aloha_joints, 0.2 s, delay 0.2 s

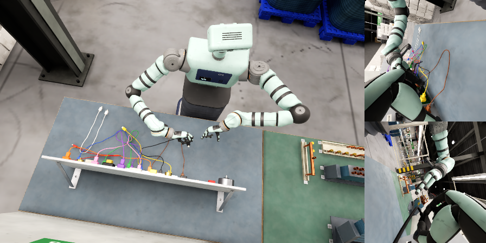R joints 37 52 -32 109 128 -49 -74, 462 -75 174, 40 60 -69, -28 80 53, 6, tips 15 26 91, 15 51 92, 5 37 53. L joints 103 61 -101 133 49 -40 35, 419 43 180, 52 0 -86, 0 100 0, 57, tips 14 8 104, 13 -86 105, 5 -37 62. Torso joints 237. Base. Camera 764 -136 1290, -36 0 -93, -15 99 6
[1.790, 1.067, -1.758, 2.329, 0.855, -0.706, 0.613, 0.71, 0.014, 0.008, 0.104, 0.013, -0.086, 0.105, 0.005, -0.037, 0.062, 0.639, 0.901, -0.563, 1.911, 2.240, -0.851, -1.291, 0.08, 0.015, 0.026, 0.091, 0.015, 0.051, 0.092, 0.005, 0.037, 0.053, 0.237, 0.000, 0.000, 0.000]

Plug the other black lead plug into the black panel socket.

[1.752, 0.969, -1.668, 2.195, 0.706, -0.831, 0.652, 0.75, 0.013, 0.010, 0.104, 0.013, -0.089, 0.104, 0.005, -0.037, 0.062, 1.078, 0.971, -0.872, 1.829, 1.750, -0.850, -0.678, 0.00, 0.016, 0.046, 0.078, 0.019, 0.032, 0.078, 0.005, 0.038, 0.053, 0.237, 0.000, 0.000, 0.000]
